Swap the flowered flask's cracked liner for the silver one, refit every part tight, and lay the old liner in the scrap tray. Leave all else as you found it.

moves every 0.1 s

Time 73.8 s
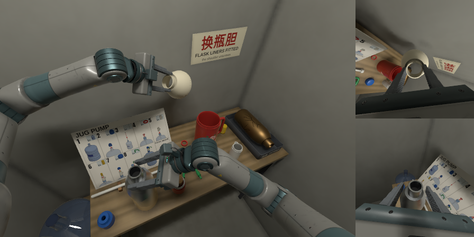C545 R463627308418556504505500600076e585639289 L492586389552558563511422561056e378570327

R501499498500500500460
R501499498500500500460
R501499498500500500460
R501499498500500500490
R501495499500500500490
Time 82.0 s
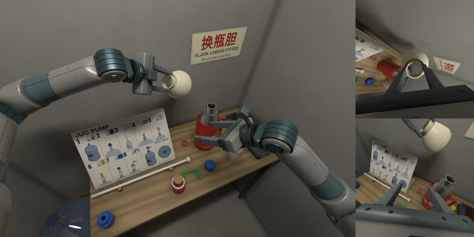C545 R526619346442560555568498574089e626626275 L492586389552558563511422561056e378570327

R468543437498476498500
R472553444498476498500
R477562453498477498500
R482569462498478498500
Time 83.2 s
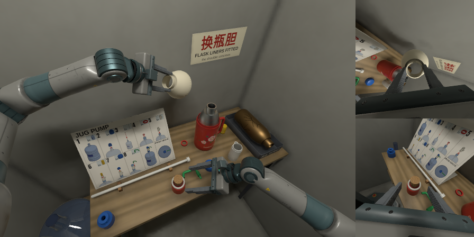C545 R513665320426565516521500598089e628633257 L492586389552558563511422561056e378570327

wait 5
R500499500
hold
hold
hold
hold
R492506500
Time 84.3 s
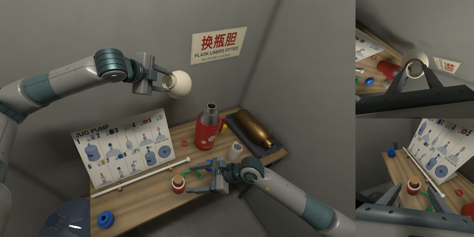C545 R513665320426565516521500598089e628633257 L492586389552558563511422561056e378570327

R483513502
R474521503
R470525505
R470525505
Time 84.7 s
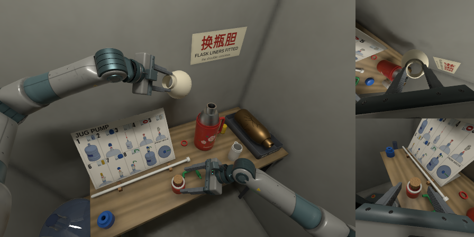C545 R506671321425565515520500598089e622637258 L492586389552558563511422561056e378570327

R474523504
R482516502
hold
hold
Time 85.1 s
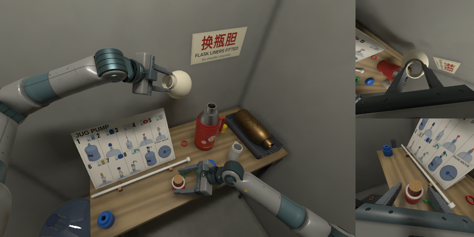C545 R500677323426565515520500598089e616641259 L492586389552558563511422561056e378570327

hold
hold
R501499499500500499466
hold
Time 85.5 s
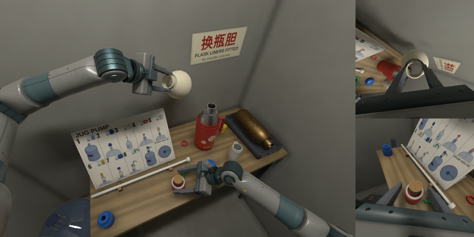C545 R499677323426565516521500598071e616641259 L492586389552558563511422561056e378570327

hold
R500499499
R500497499
R500488499500500500494
R500475499
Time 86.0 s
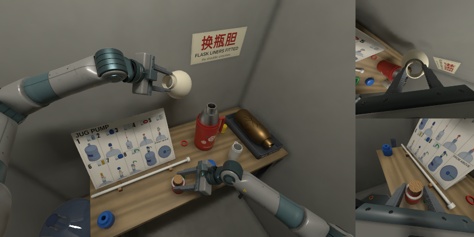C545 R499676323426566515520500598059e616641260 L492586389552558563511422561056e378570327

R501457500
R501442500500501501500e506486523
R503432503500503501500
R504428506500505500500
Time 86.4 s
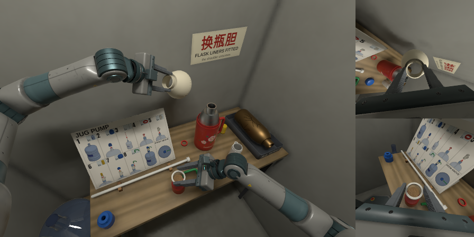C545 R500661323426565517522500598059e617638265 L492586389552558563511422561056e378570327

R507427511500509500500
R509427515500511500500
R510427517500513500500
R512427519500514500500
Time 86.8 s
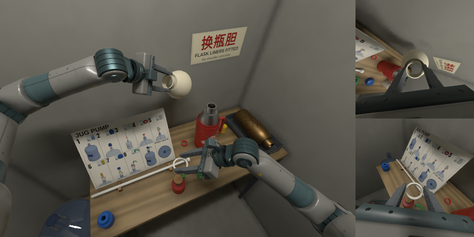C545 R502639328428566524532500595059e617633275 L492586389552558563511422561056e378570327

R515429524501515500500
R518433530501516500500
R523441538500517501500
R528449546500518501500
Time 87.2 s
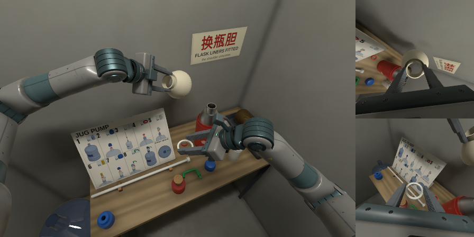C545 R507618336433566536547500588059e615625288 L492586389552558563511422561056e378570327

R533461554500518501500
R537472559501517500500
R540483562501516500500
R541491564501516500500
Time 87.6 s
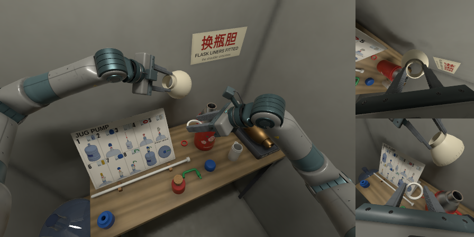C545 R518608354440565547562500579059e617618294 L492586389552558563511422561056e378570326

R542495565501516500500
R541499565500515500500
R541503564500515500500
R539506562501514500500
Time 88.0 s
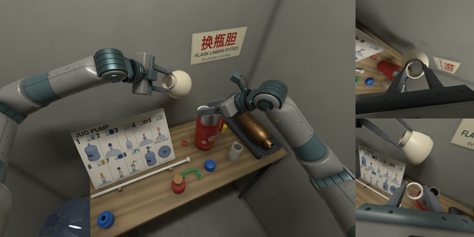C545 R530608374448565555574501568059e619614295 L492586389552558563511422561056e378570326

R534508552501513499500
R526508540501510499500
R517506525
hold
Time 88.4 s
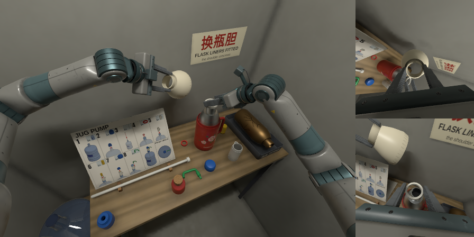C545 R539610388455565561581500559059e618613296 L492586388552558563511422561056e378569326

hold
hold
hold
R501503499
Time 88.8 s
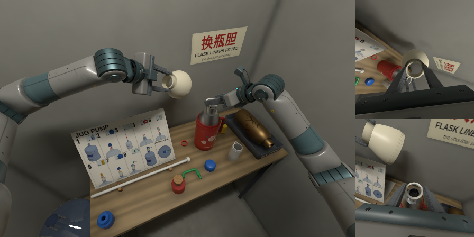C545 R540611390456565562582500558059e618613296 L492586388552558563511422561056e378569326

R502507500
R502510500
R502511500
R501512499
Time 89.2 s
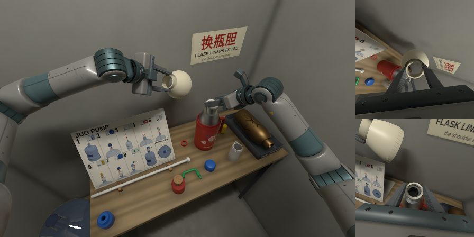C545 R540614390456565562581500558059e618615295 L492586388552558563511422561056e378569326

R500515499
R500518499
R500521499
R501520499
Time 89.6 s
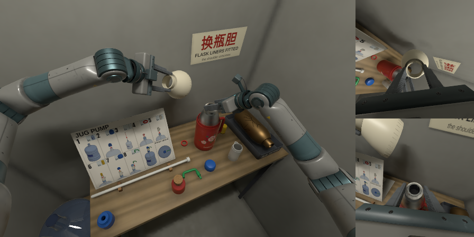C545 R540620390456565562581500558059e618617293 L492586388552558563511422561056e378570326

R501516499
R500509499
R500504498500501500500
hold
